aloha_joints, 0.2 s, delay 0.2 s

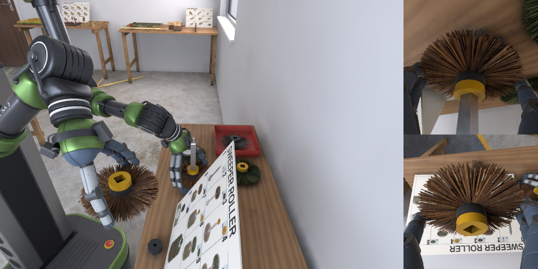R joints -17 11 120 -40 -103 -104, 561 -141 273, 35 13 -93, -34 94 0, 126, tips 0 -76 145, 12 75 146, -12 75 146. L joints -13 3 91 -41 -71 -80, 587 171 57, 40 -13 -91, 30 95 0, 126, tips 0 76 145, 12 -73 145, -12 -74 146. Torso joints 703. Base. Camera 802 -397 601, -26 80 -54, 94 33 3
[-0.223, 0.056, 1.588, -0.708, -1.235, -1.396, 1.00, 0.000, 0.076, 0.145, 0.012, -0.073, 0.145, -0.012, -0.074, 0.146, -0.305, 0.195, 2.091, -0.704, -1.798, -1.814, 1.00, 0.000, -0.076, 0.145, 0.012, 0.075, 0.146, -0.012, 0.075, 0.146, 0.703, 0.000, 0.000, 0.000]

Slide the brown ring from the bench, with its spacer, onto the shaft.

[-0.221, 0.055, 1.582, -0.709, -1.229, -1.392, 1.00, 0.000, 0.079, 0.143, 0.012, -0.076, 0.145, -0.012, -0.077, 0.144, -0.305, 0.195, 2.092, -0.704, -1.799, -1.815, 0.94, 0.000, -0.057, 0.151, 0.012, 0.064, 0.150, -0.012, 0.058, 0.151, 0.703, 0.000, 0.000, 0.000]
